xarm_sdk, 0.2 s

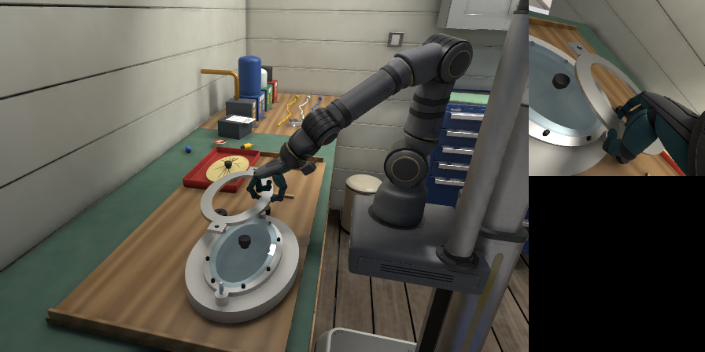R 382 201 112, 2 1 -100, 100 1 2, 9, tips 14 24 91, 15 55 92, 5 37 53. Base. Camera 214 905 516, 22 -88 -42, -97 -25 1
arm.set_servo_cartesian([381.6, 200.8, 111.7, 178.6, -0.4, 90.7])
arm.set_gripper_position(98)
arm.move_thumb(14.0, 23.9, 90.8)
arm.move_index(14.8, 54.9, 92.4)
arm.move_middle(5.4, 36.9, 53.2)
base.move(0.0, 0.0, 0.0)

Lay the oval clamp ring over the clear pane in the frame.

arm.set_servo_cartesian([355.4, 259.0, 112.7, 179.4, -0.4, 90.7])
arm.set_gripper_position(0)
arm.move_thumb(18.2, 49.9, 74.1)
arm.move_index(20.7, 28.4, 73.1)
arm.move_middle(5.4, 36.9, 53.9)
base.move(0.1, 0.0, 0.0)
